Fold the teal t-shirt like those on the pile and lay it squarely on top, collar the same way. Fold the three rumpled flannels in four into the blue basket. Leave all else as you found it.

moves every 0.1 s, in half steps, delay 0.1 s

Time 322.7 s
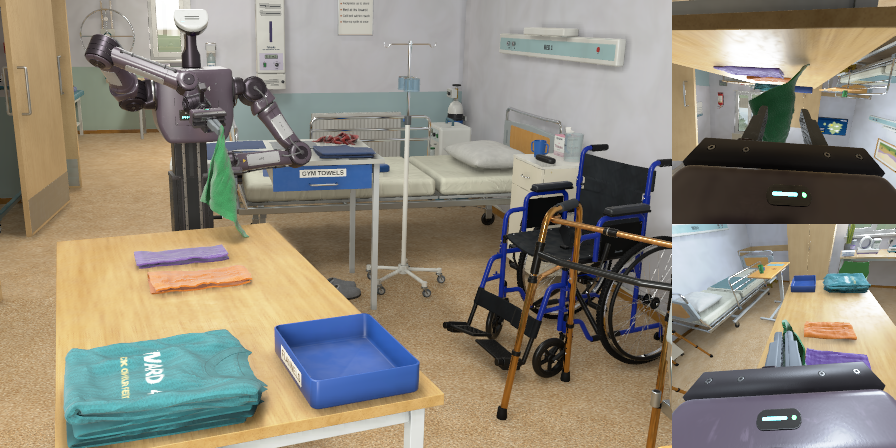C516 R408588826551531420416500446003e307528867 L405644862513531406599500514046e461630963

hold
hold
hold
hold
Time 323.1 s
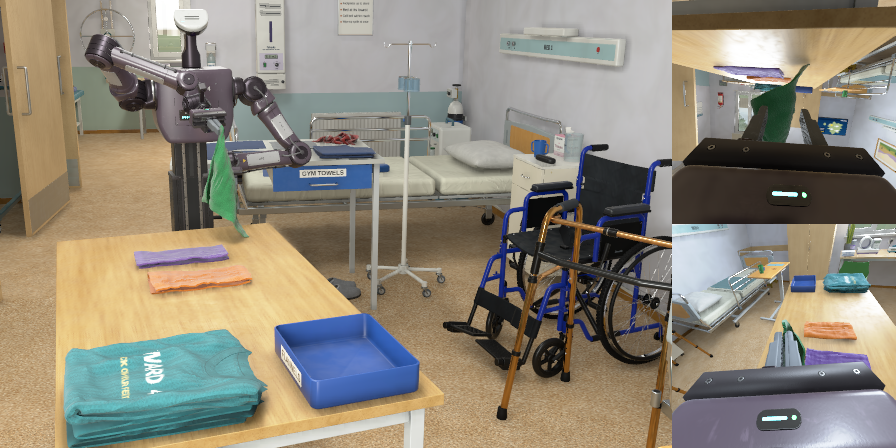C516 R408588826551531420416500446003e307528867 L405644862513531406599500514046e461630963

hold
hold
hold
hold
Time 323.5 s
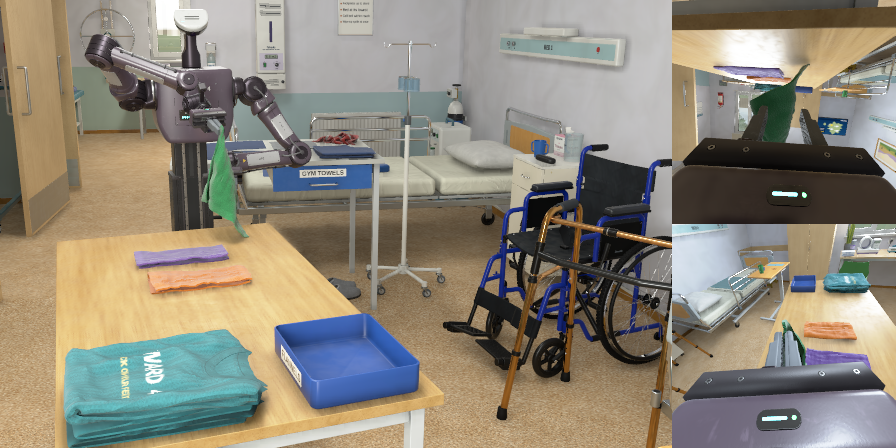C516 R408588826551531420416500446003e307528867 L405644862513531406599500514046e461630963

hold
hold
hold
hold
hold
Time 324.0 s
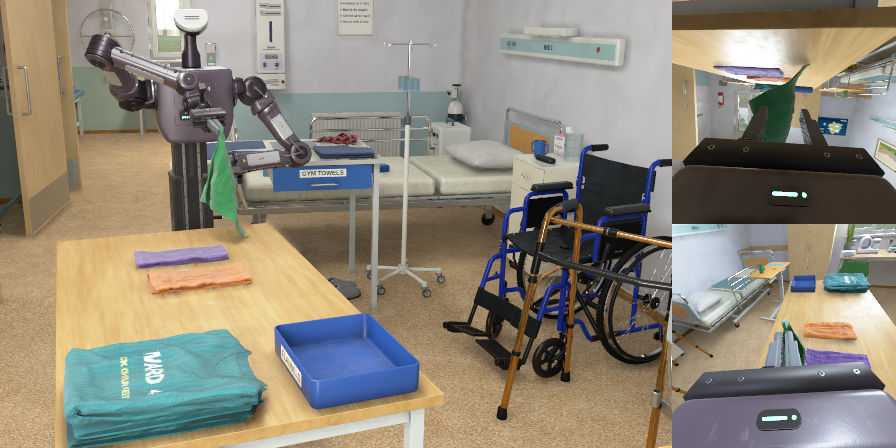C516 R408588826551531420416500446003e307528867 L405644862513531406599500514046e461630963

hold
hold
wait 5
R494496501504506501500
R490494500510512503500
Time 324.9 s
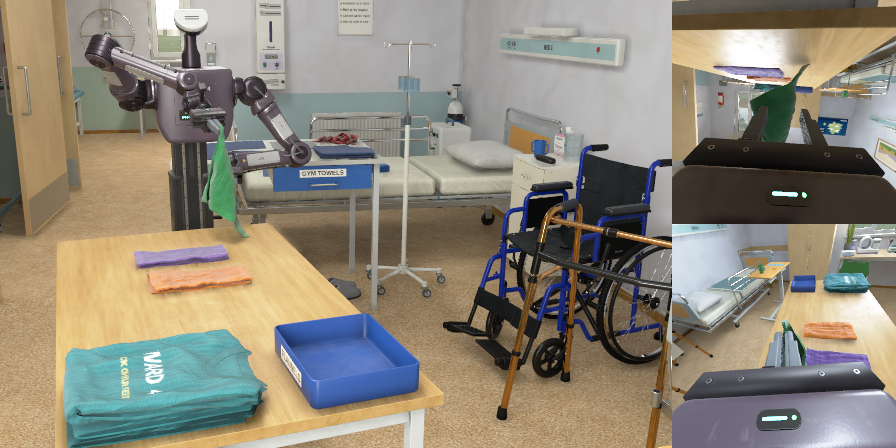C516 R408588826551531420415500447003e307528867 L405644862513531406599500514046e461630963

R486492499518518506500 L496498502
R481488495522522507500
R478488496522524507500 L495496503
R478490496522526507500 L495496503
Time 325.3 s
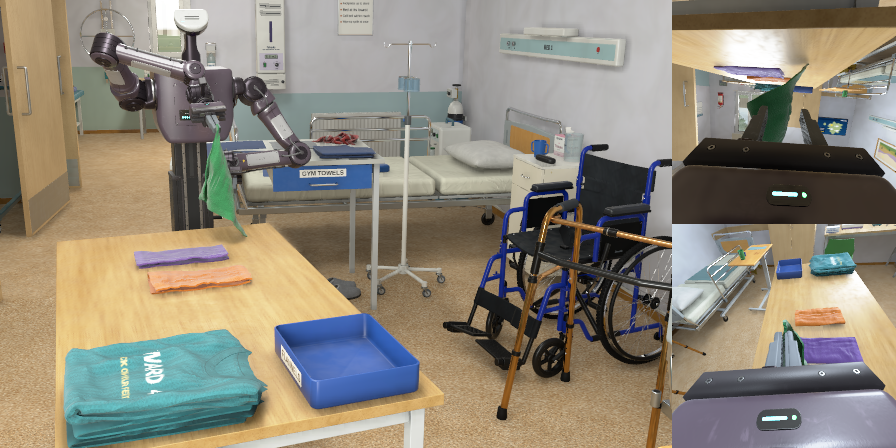C516 R405586824538545419409503459003e310526868 L405644862513531406599500514046e460630963

R478492496524526509500e529478518 L495496503
R477492497524524509500e527468527 L495496503e489508507
R477492497525524507500e527470527 L493496502e486510512
R478492498525526507500e530474526 Le487508510
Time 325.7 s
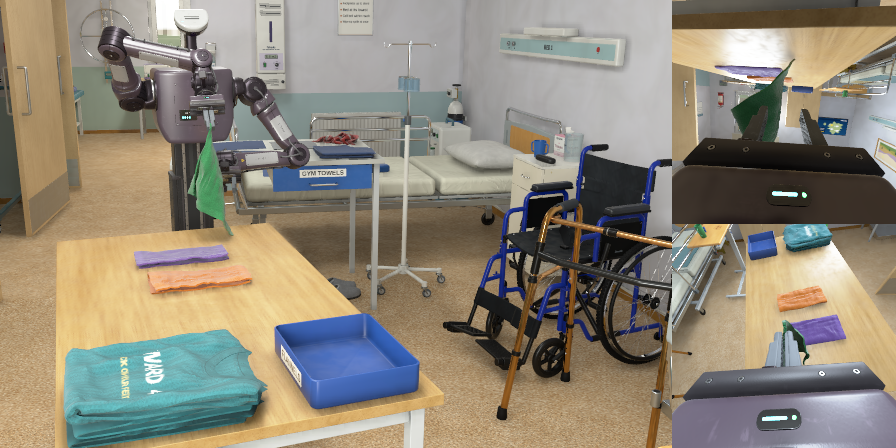C516 R400584823520561423403504477003e316522872 L404643862513531406599500514046e459631964

R477496497522526507500e534478524 L496498502
R478498498522524507500e533482523 L496496502
R480498500520526500500e530486521 L496496502
R483498499517528495500e525488520 L495496503
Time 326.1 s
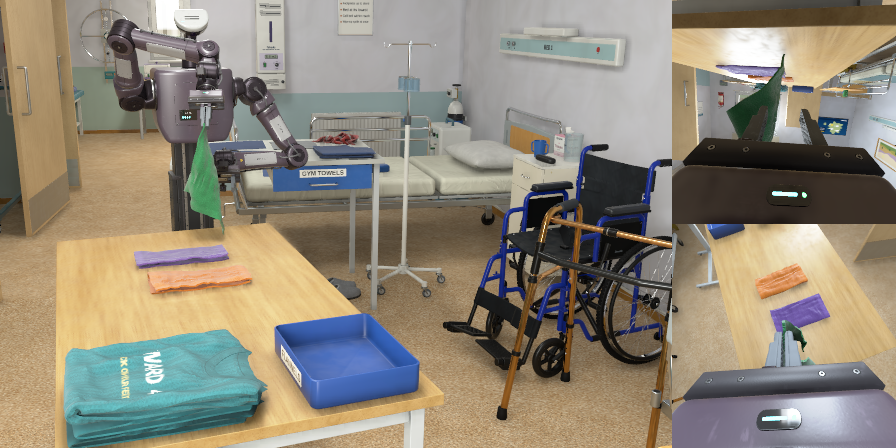C516 R396584822503575433400501497003e322516877 L403643862513531406599500514046e457632965

R483498499512530491500e520490516 L493496502
R484498498510530487500e517492514 L493496502
R482500496510532487500e513492513
R482500496510532487500e514494511 L495496503e488508509
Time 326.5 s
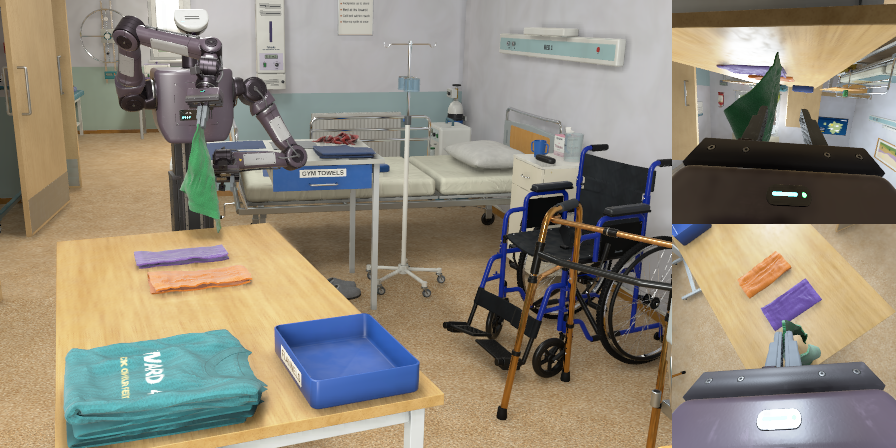C516 R393584821495581441402508520003e326513881 L403642863513531406599500514046e456633965

R484498498508530486500e511494511 L493496502e483510515
R483498499508530486500e511496509 Le486508512
R483498499508532486500e509502502 L496494502
R484500498510532487500e510504500 L493496502
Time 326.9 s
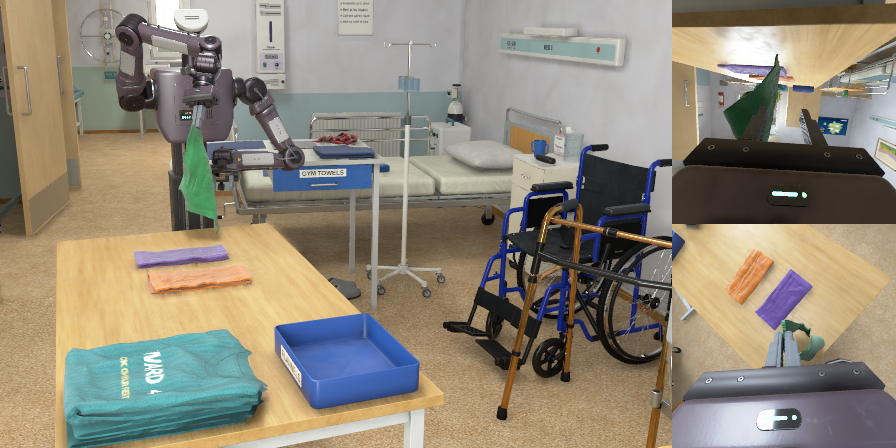C516 R389584821490585449411516543003e328512884 L402642863513531406599500514046e454635967

R487500497510530487500e512502501 L494496501
R488500499509528489500e507504498 L496496502
R492500501505518494500e504506495
hold
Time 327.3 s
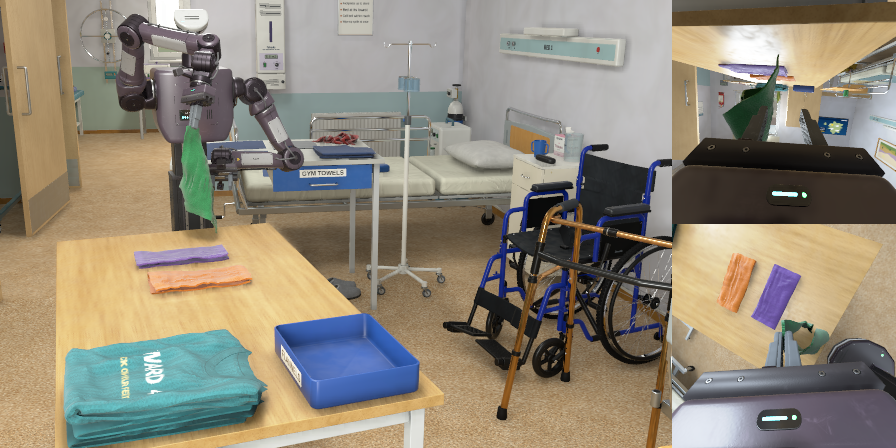C516 R387584820487590457424519563003e330512884 L401641863513531406599500514046e453635967

R498498503
hold
hold
hold
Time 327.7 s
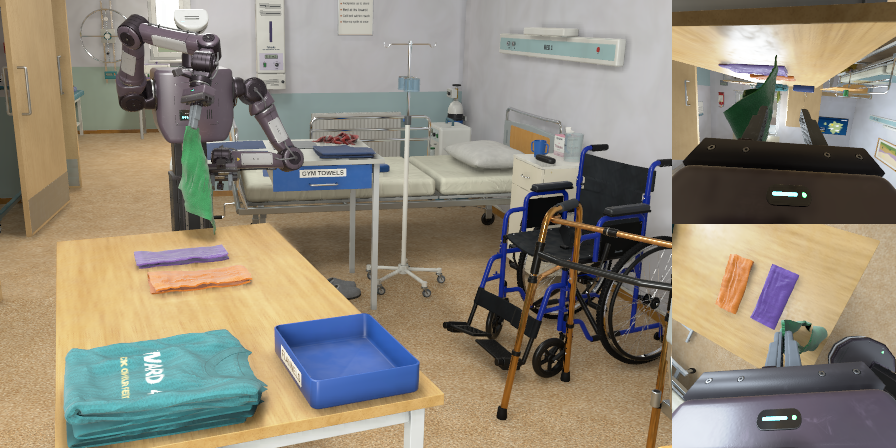C516 R387584820487590458425519563003e330512884 L401641863513531406599500514046e453635967

hold
Le502498491
Le509494479
Le516490470
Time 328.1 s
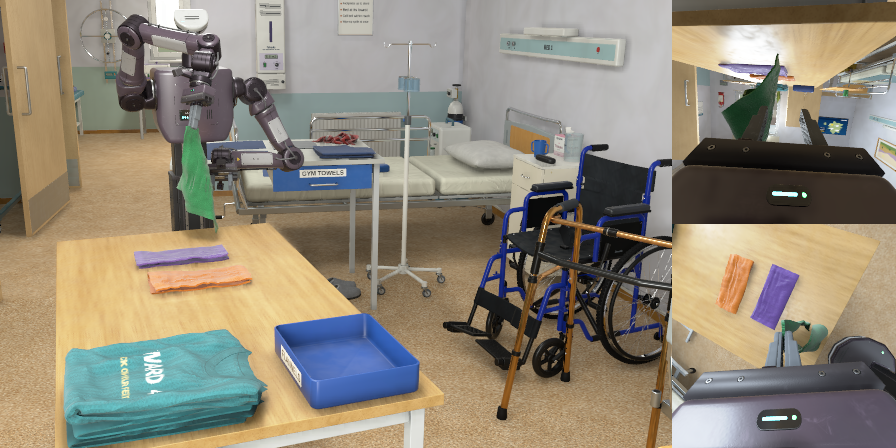C516 R387584820487590458425519563003e330512884 L401641863514531406599500514046e453635967

R496498502500504497500 L496498502e518486464
R494498501503516492500 Le505494484
R490500500509526489500e507504498 L494496501
R490500503510530487500e509502502 L493494502e487508510
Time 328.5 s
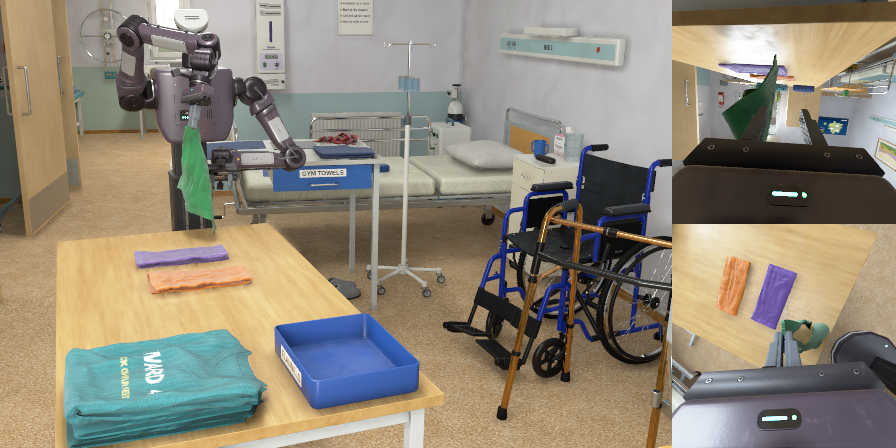C516 R386584820487591460431520569003e330513884 L401641863513531406599500514046e455633962

R492498504508532486500e507506498 L495494503e485510513
R495500503508532486500e508506496 L495496503e491506505
R498500503508532486500 L494496501
R498500503506532489500e511506496 L494496501
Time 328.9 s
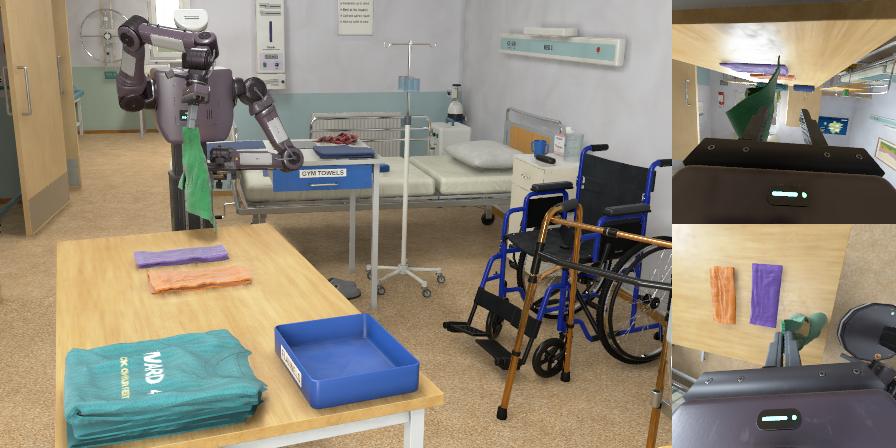C516 R385584820488595470451521585003e330513884 L400640863513531406599500514046e453635964

R496502505505534491500 L493496502
R499500504502534491500e513506500
R498500506502534491500 L495496503
R499500504502534491500e510508497 L495494503
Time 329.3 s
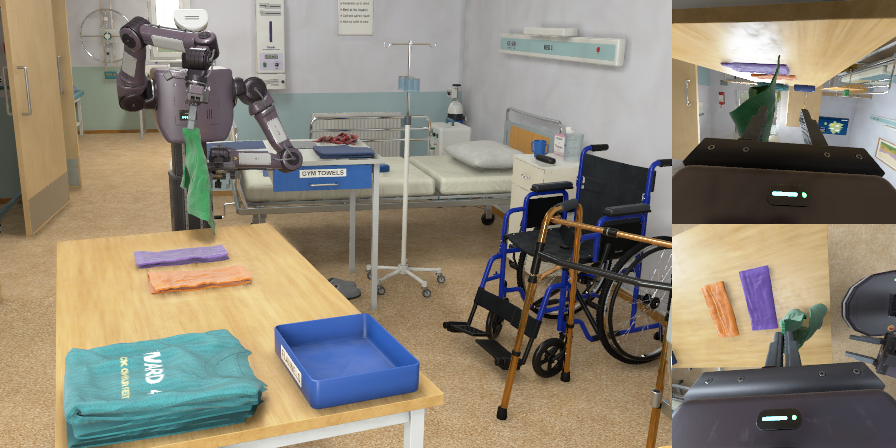C516 R385585820488596475476521595003e332514883 L399640863513531406599500514046e452635964

R498502503502534491500 L494494501
R498504503502532491500e508506496 L494496501
R498504503503534490500 L494494501
R499504504502534491500e505506497 L493494502
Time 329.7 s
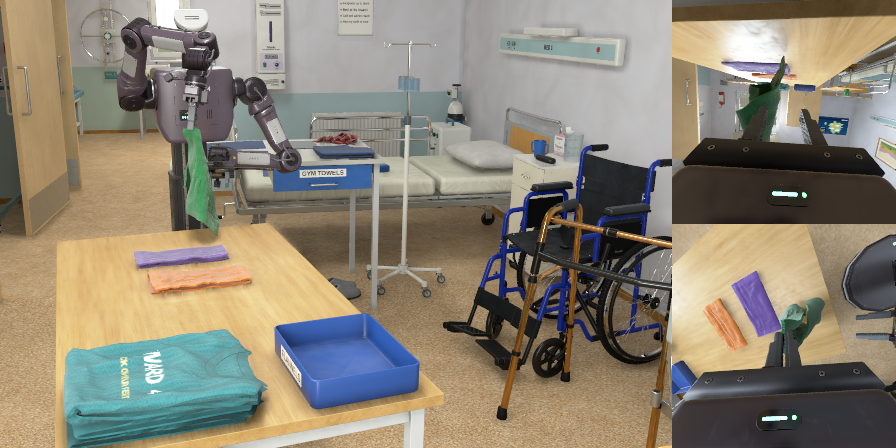C516 R385586820489597480503520598003e333515883 L398639863513531406599500514046e451636964

R499504504502534491500 L494494501
R498504506502532491500e504504498 L494494501
R499506504503534490500 L496494502
R499504504502534491500 L495494503
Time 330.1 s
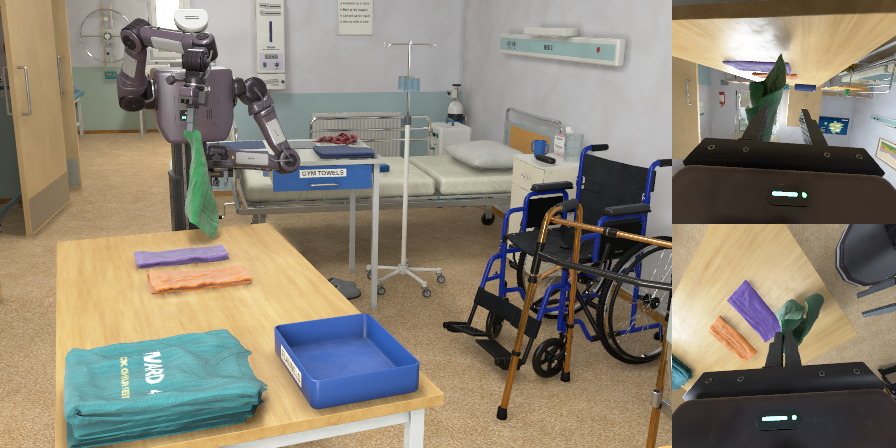C516 R385587821491598484529518594003e333515882 L397638863513531406599500514046e449637963

R498506503502534491500 L494496501
R499506504502534491500e496504492 L494496501e498498486
R499506504502532491500 L494494501e502496481
R499502504502526491500 L494494501e503496480
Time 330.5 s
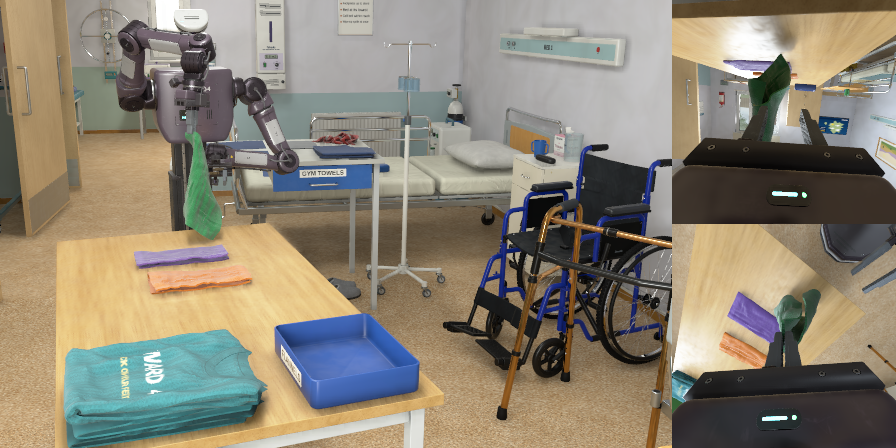C516 R385589821494599488554514583003e331517880 L396637863513531406599500514046e448637962

R499502504502520494500 L496496502e505496481
Le503496490
R500500503500504500500
hold
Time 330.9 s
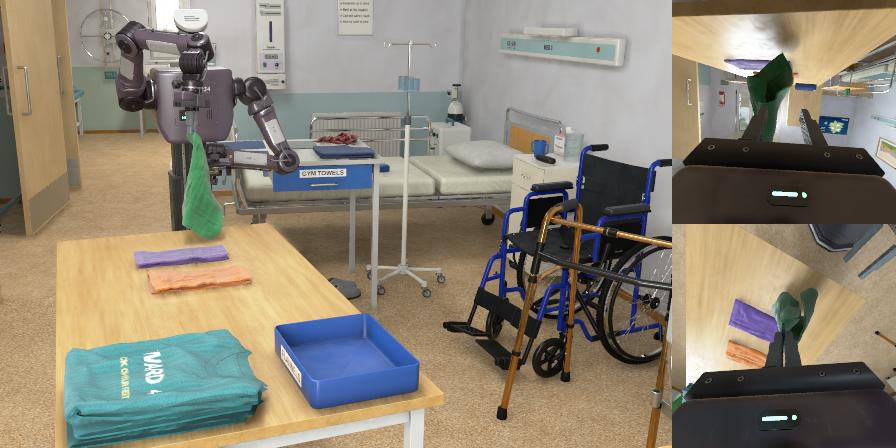C516 R386589821496599489563511577003e330518878 L396636862513531406599500514046e449636959

hold
hold
hold
hold
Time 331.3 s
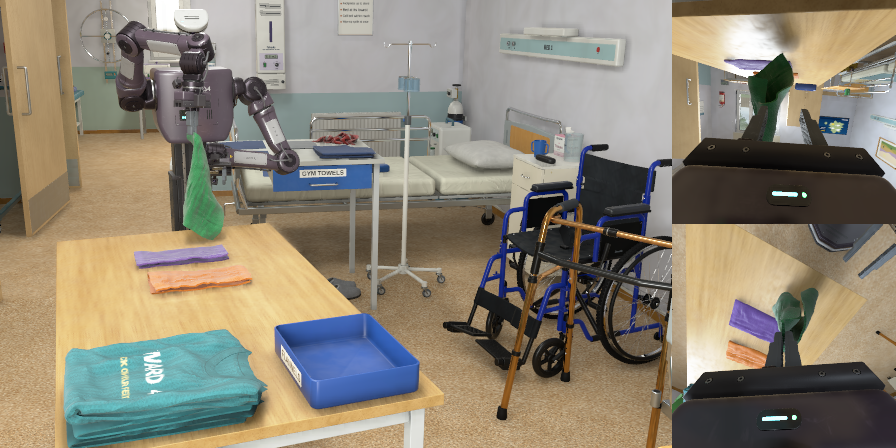C516 R386589821496599489564511576003e330518878 L396636863513531406599500514046e449636959

hold
hold
hold
hold
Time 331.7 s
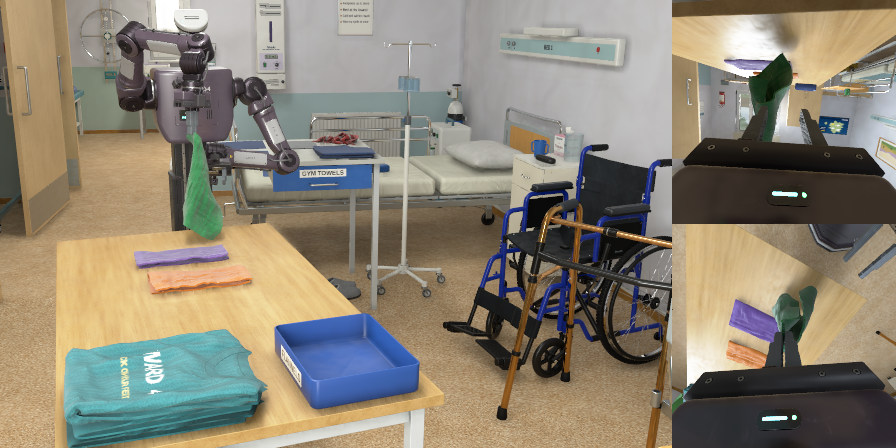C516 R386589821496599489564511576003e330518878 L396637863513531406599500514046e449636959

hold
hold
hold
hold
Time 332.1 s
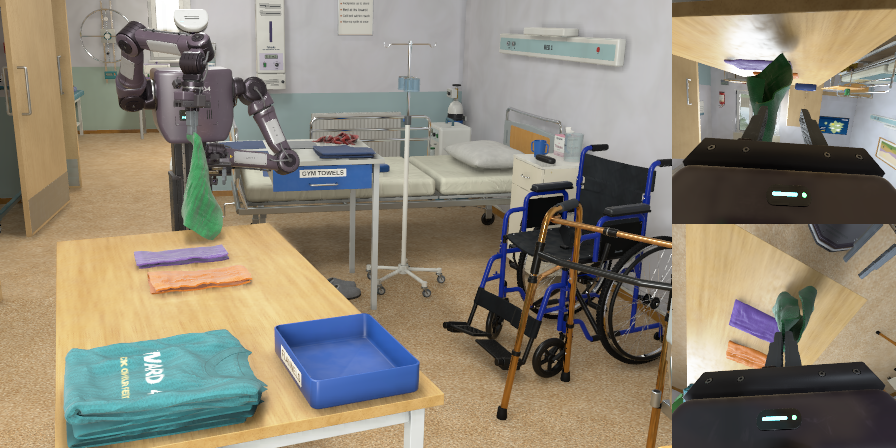C516 R386589821496599489564511576003e330518878 L396637863513531406599500514046e449636959

hold
hold
hold
hold
